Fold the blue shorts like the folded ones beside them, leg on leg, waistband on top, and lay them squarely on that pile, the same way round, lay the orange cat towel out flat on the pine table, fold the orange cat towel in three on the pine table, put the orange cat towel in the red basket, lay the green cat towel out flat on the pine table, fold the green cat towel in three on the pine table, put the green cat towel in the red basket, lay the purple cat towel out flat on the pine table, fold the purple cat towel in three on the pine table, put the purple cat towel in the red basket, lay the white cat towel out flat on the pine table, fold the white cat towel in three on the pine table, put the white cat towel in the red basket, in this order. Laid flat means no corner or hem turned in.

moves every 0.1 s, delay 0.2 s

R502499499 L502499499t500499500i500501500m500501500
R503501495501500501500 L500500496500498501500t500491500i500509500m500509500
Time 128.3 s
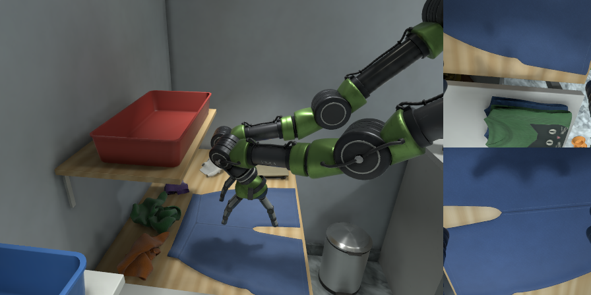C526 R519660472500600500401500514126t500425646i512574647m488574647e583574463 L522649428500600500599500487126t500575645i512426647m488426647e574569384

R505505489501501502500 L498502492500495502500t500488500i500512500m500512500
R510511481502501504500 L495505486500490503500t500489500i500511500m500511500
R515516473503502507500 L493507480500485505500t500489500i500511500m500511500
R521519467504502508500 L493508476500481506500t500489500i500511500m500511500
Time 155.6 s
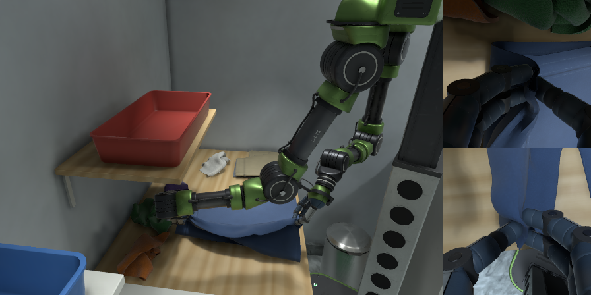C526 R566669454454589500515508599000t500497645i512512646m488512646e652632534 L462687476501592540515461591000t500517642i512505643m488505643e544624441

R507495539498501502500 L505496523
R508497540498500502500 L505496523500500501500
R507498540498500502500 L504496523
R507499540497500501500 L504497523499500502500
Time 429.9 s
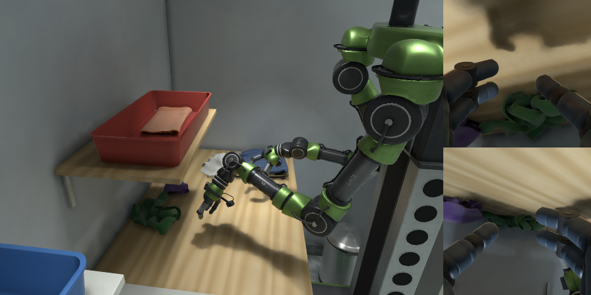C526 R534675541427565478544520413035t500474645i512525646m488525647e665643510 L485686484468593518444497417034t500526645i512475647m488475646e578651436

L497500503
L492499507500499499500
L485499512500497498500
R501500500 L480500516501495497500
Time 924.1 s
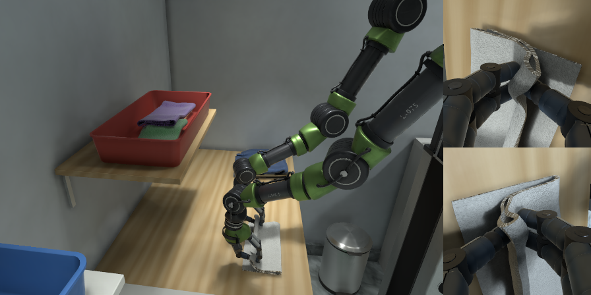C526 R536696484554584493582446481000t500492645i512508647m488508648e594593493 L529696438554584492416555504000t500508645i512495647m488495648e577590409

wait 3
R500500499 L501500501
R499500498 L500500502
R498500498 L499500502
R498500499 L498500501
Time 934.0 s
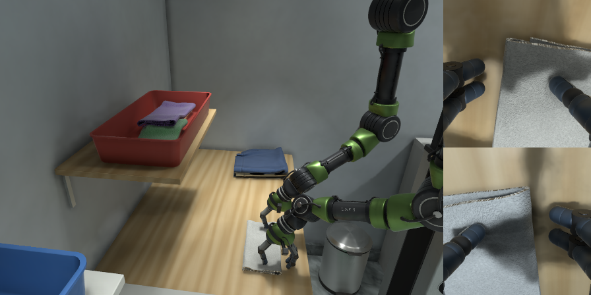C526 R554700480498600501598502480059t500461645i512537646m488537646e643602502 L548700437498600500400498507060t500539646i512462647m488462646e622602385

L501501500
hold
R501501500
hold
Rt500500501
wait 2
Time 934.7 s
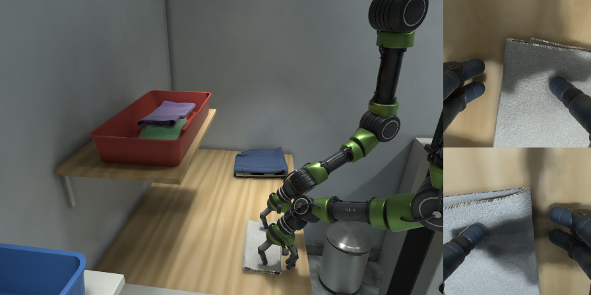C526 R554700480498600501598503480059t500461646i512537646m488537646e642602502 L548700437498600500400498507060t500539646i512462647m488462646e622602385

R506501499t500499500 L506500499
R511501498 L511501498
R520501497 L519501497
R526501496t500501500 L525500496
R531501496t500502500 L530501495
R532501495t500503500 L531501495
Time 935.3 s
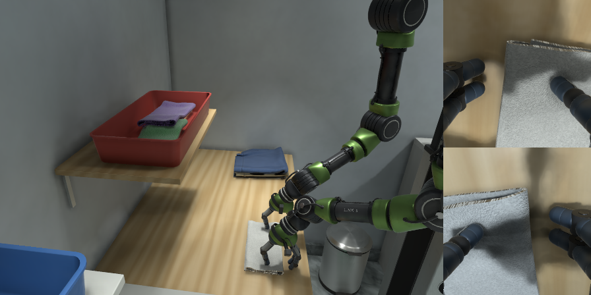C526 R556700479497600501598503480061t500459646i512537646m488537646e644601503 L550700436498600500400498507061t500540646i512462647m488462646e624602384

R532501496 L531501495
R532502496t500503500 L531501495t500498500
R531502496t500503500 L531501495
R532502495t500503500 L531501495
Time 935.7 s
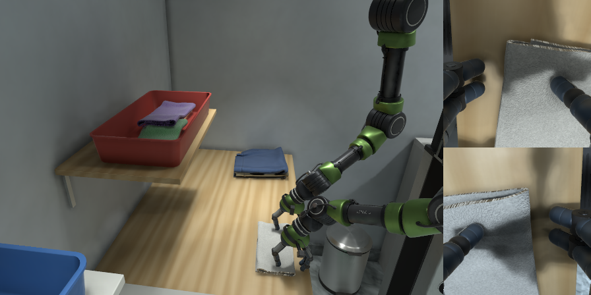C526 R567700478497600501598503480061t500459646i512537646m488537646e651600507 L560700435498600500400498507061t500540646i512462647m488462646e628601378

R532502495 L531501495
R531501496t500503500 L531501495t500497500
R529502497t500504500 L528501496
R526502497 L526502496
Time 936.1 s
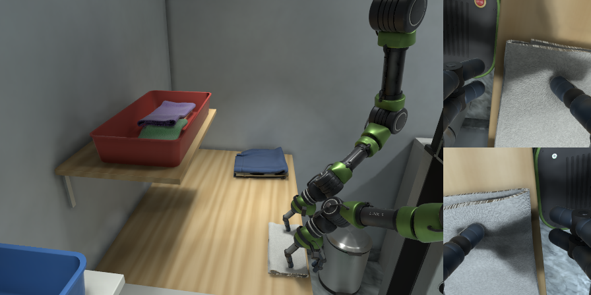C526 R577701476497600501598503480060t500460646i512537646m488537646e655598513 L571700433498600500400498507061t500540646i512462647m488462646e630600371

R521502497 L520501497
R516501498 L515501498
R510502499 L509501498
hold
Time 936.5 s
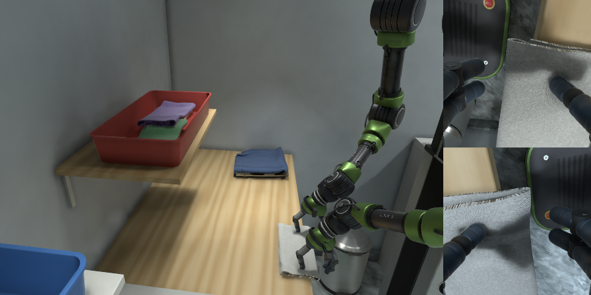C526 R585701475497600501598503480059t500461646i512537646m488537646e656597520 L579700432497600500400497507060t500539646i512462647m488462646e629599366

Rt500502500
hold
hold
R501499501500501502500 L500500500500500503500
R501498501501501506500t500502500 L500498500501500507500
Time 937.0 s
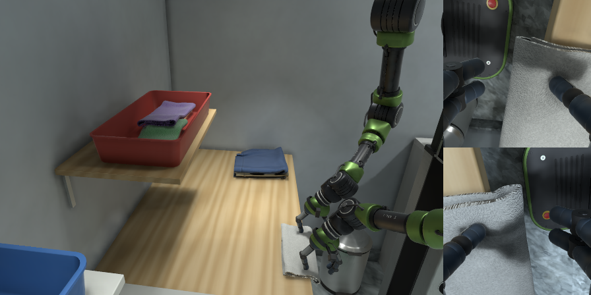C526 R587701475497600501598503480059t500461646i512537646m488537646e656597521 L581700432498600500400498507060t500539645i512462647m488462646e629598364

R502500501501501512500 L501500500502500512500
R502503500502500516500 L501503500503500516500
R501505500502500518500t500500499 L501505501503500518500
R500506499503500519500t500499500 L500506501503500519500t500501500
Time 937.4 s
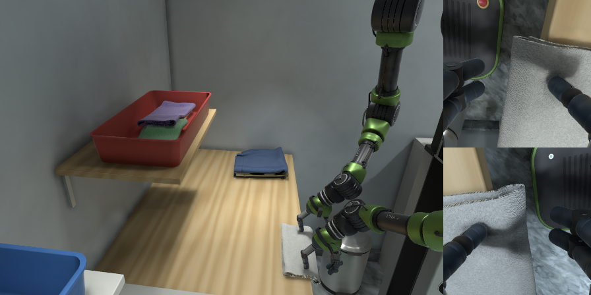C526 R588701475488599502597512479058t500463646i512537646m488537646e655596524 L581700432489599501401488507059t500538646i512462647m488462646e627598363

R499507499503500520500 L500506501503500520500
R498507499503500520500 L499507501503500520500
R497507500502500520500t500499500 L497507501504501520500t500501500
R495506500502500520500t500499500 L495507502504501520500t500501500
